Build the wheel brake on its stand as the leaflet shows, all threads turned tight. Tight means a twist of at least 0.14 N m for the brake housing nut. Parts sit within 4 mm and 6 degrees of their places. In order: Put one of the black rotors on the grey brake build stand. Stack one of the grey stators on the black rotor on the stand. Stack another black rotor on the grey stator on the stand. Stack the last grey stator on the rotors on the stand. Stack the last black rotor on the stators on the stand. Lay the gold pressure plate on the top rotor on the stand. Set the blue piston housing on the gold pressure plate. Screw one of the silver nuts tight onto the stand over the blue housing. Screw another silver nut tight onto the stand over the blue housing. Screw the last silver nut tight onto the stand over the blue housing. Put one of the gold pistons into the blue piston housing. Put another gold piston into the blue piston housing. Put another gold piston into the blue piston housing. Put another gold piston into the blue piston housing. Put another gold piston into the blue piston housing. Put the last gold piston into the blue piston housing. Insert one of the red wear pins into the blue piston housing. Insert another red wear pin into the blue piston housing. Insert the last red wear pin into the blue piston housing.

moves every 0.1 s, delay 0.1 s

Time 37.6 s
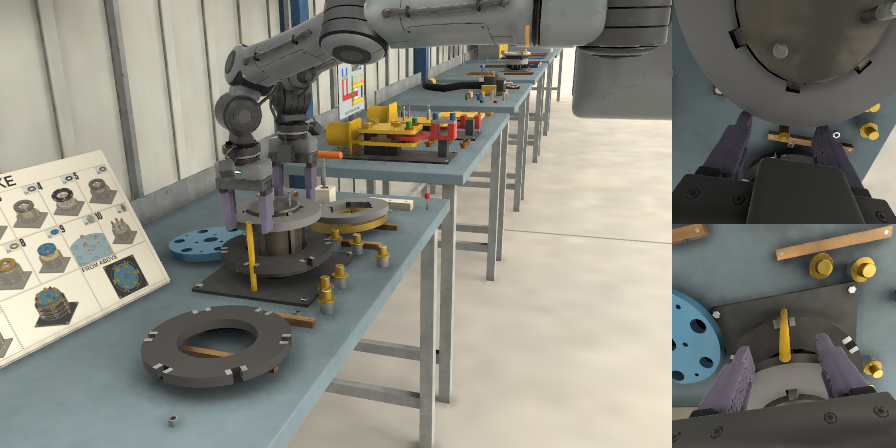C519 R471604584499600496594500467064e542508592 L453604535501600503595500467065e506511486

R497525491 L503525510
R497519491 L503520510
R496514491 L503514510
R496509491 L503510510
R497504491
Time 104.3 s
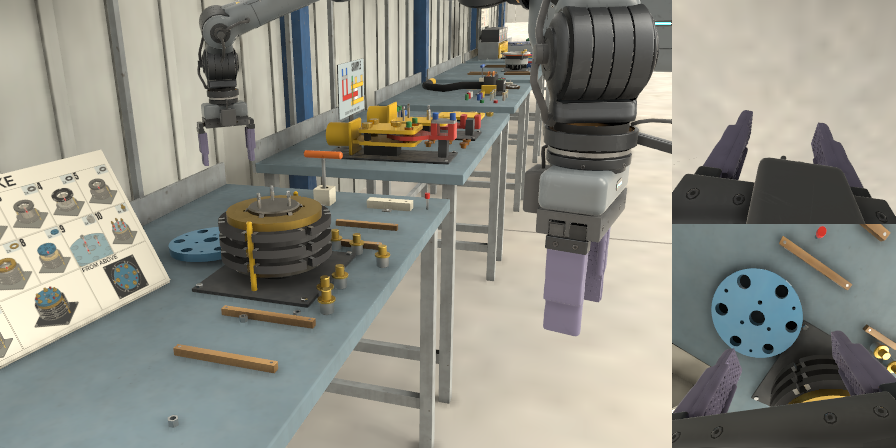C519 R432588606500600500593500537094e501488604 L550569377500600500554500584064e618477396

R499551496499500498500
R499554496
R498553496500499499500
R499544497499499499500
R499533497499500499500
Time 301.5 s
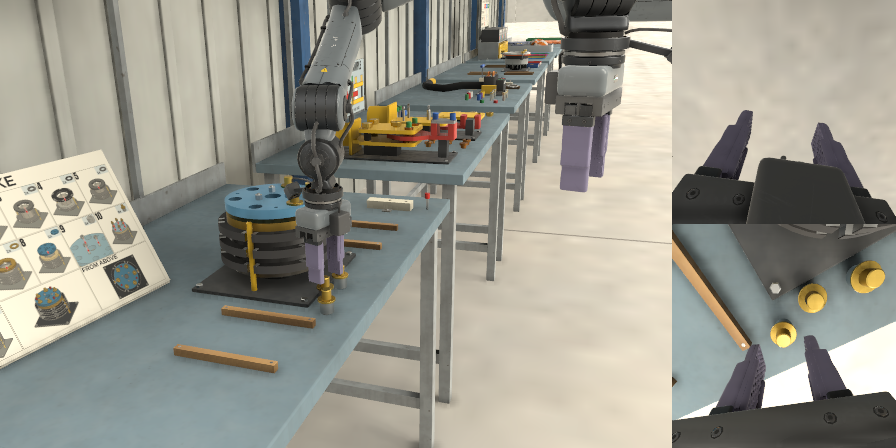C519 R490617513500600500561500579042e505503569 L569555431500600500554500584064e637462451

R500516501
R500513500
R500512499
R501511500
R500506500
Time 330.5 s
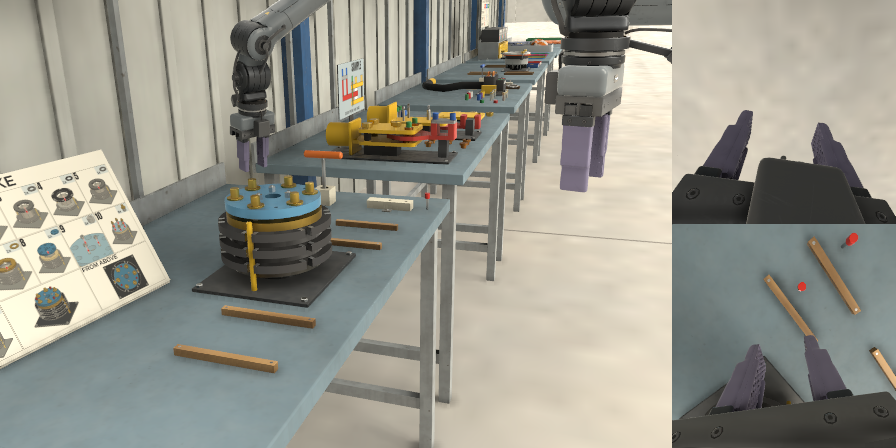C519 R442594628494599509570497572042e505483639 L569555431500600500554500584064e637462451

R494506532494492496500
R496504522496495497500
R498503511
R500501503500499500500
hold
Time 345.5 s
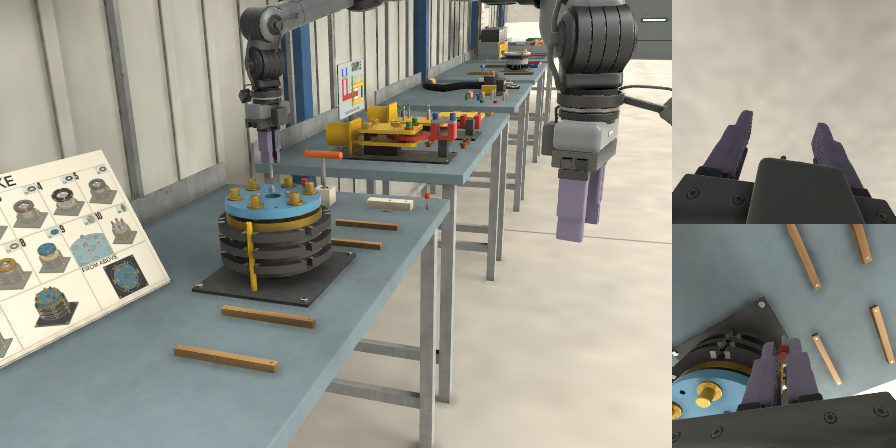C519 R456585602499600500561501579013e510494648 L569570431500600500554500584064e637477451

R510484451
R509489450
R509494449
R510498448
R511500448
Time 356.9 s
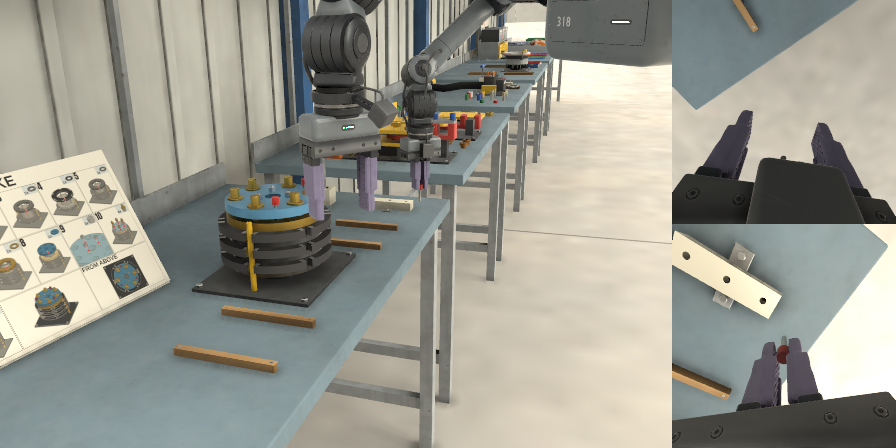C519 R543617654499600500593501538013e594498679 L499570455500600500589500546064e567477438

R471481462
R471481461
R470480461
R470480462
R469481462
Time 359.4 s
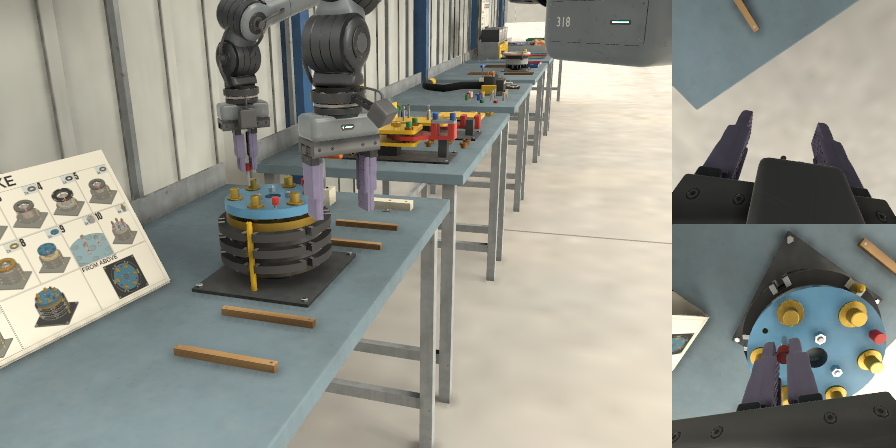C519 R447581566500600500593500538013e508488602 L499570455500600500589500546064e567477438

hold
hold
hold
R499504501
R499507501
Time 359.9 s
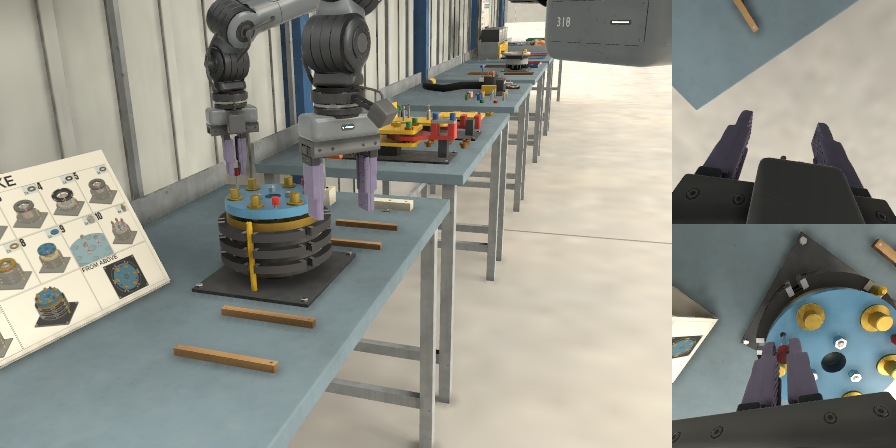C519 R443582566500600500592500538013e507490597 L499570455500600500589500546064e567477438

R500507501
R500506501
R500508500
R500511500
R500512500
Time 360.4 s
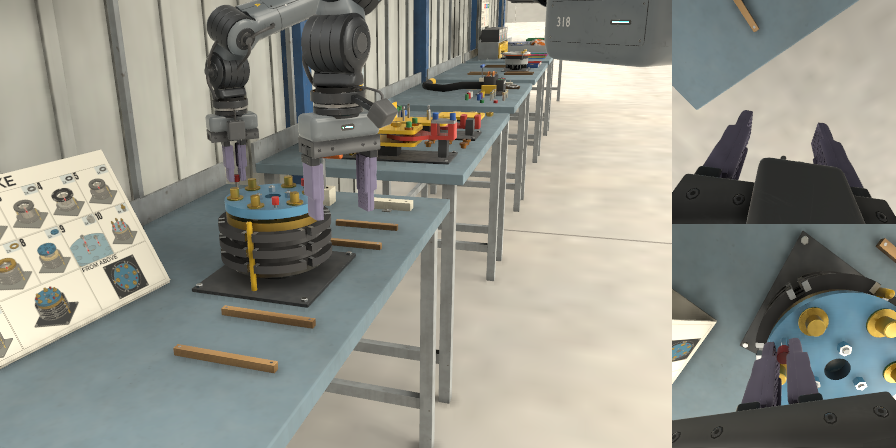C519 R443586566500600500592500538013e507493596 L499570455500600500589500546064e567477438

R500512500
R500507500
hold
hold
R500501500500500499512
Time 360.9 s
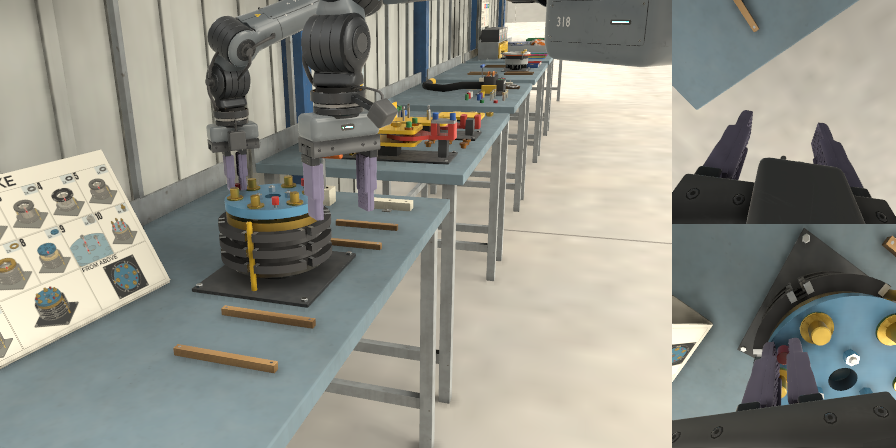C519 R443591566500600500593500538013e507495595 L499570455500600500589500546064e567477438

hold
hold
hold
hold
hold
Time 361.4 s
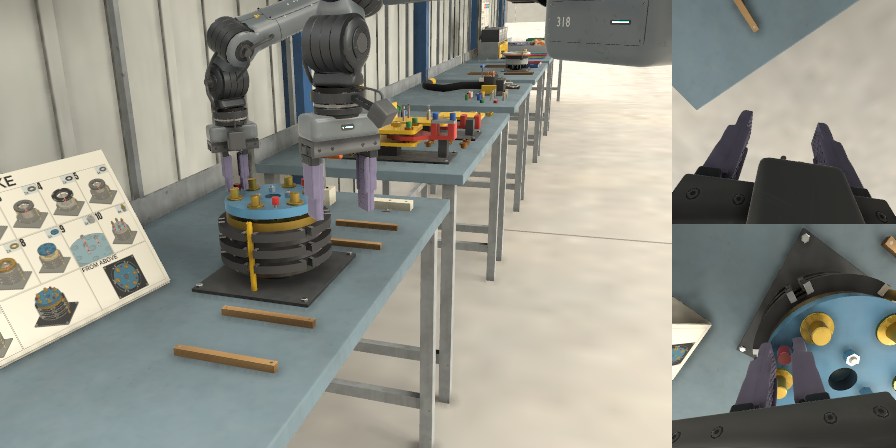C519 R443591566501600500592499538025e507496593 L499570455500600500589500546064e567477438

R500493500500500500540
R501481501500500500540
R506468502500500500531
R514457506
R516457504
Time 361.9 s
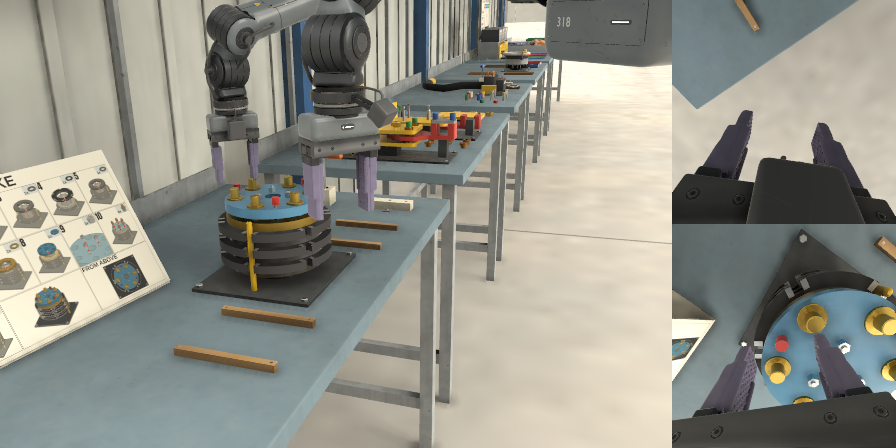C519 R444583566500600500593500538065e507491598 L499569454500600500589500546064e567477438

R514465502e504474520
R510477501e503481510
R504490501
hold
hold
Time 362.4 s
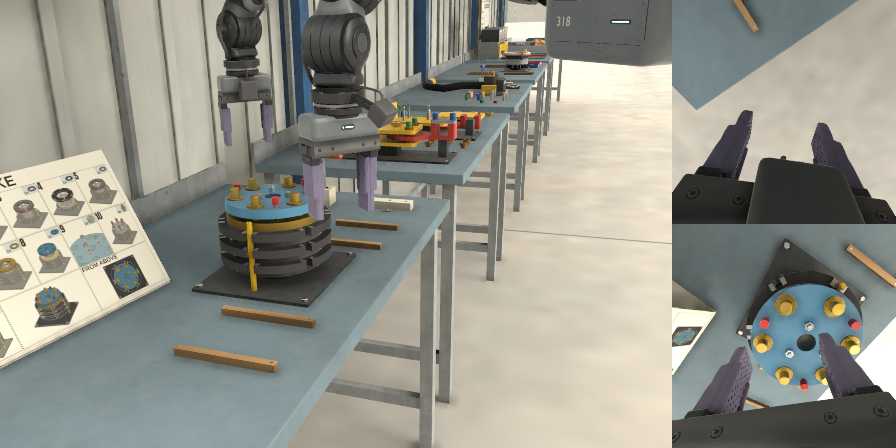C519 R450567568500600500593500538070e509479608 L499570455500600500589500546064e567477438

hold
R500500500
hold
hold
hold
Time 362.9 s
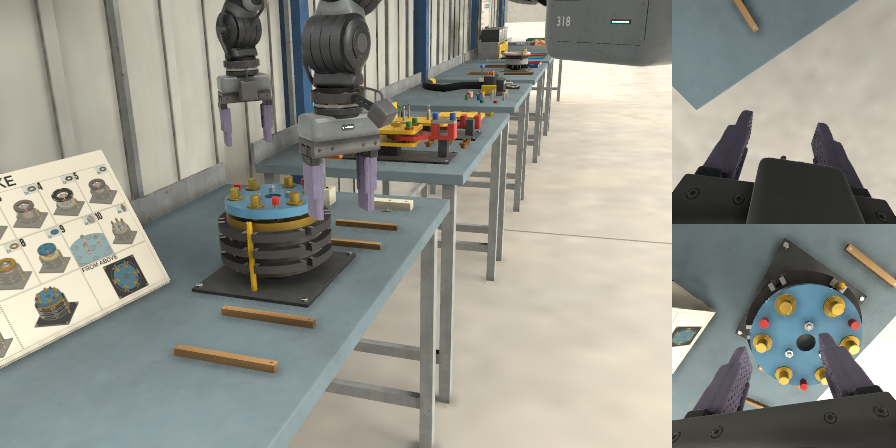C519 R450567568501600500592499538070e509479608 L499570455500600500589500546064e567477438

hold
hold
hold
hold
hold
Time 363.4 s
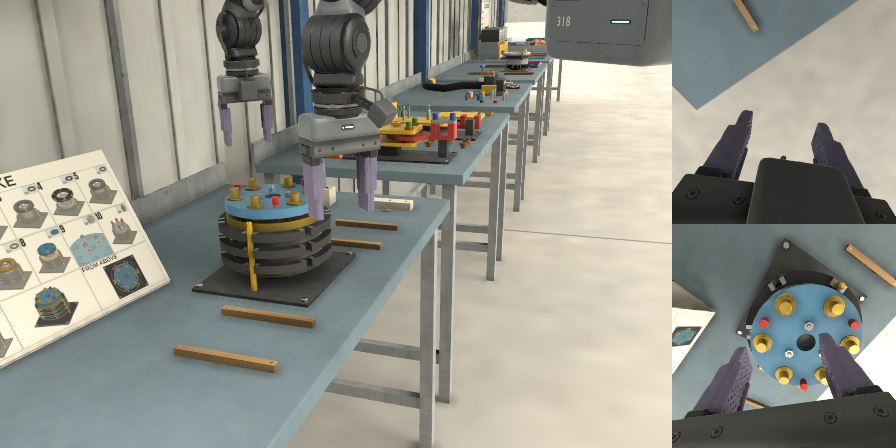C519 R450567568501600500592499538070e509479608 L499570455500600500589500546064e567477438

hold
hold
hold
hold
hold
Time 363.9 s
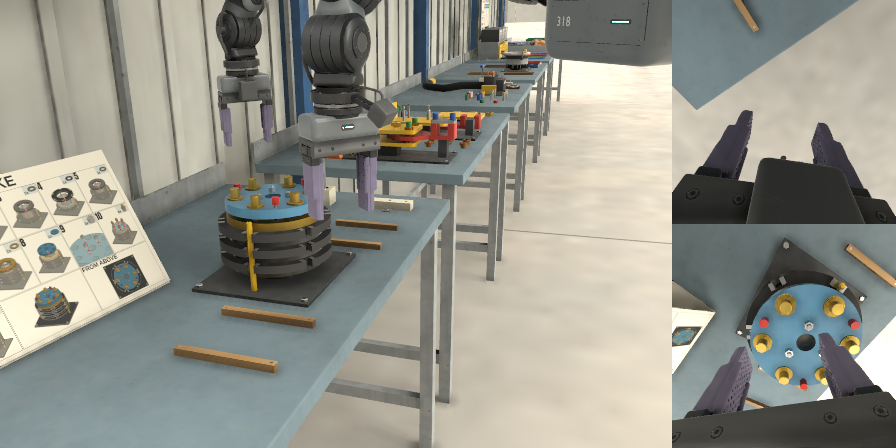C519 R450567568501600500592499538070e509479608 L499570455500600500589500546064e567477438

hold
hold
hold
hold
hold
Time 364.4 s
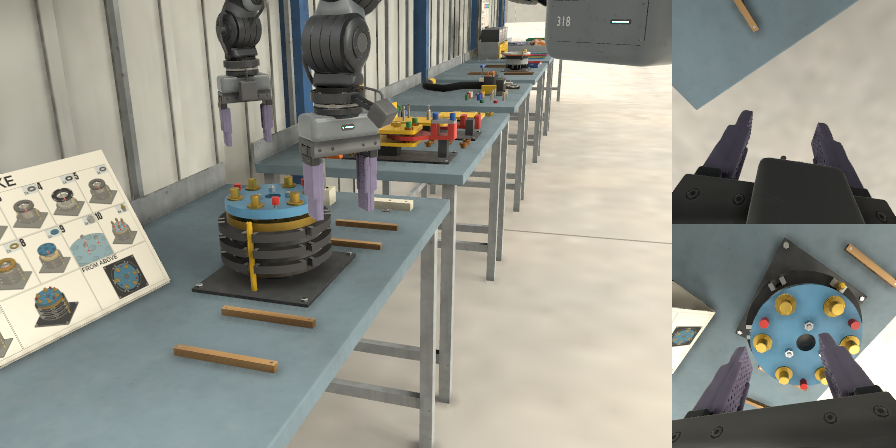C519 R450567568501600500592499538070e509479608 L499570455500600500589500546064e567477438

done
